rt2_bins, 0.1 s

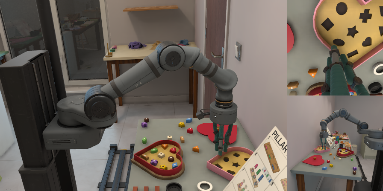R 628 8 54, 0 0 -100, 68 -73 0, 23. Base. Camera 404 -949 696, -7 92 -38, 100 6 -6

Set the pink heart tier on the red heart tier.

0 128 128 128 128 128 128 209 128 128 128
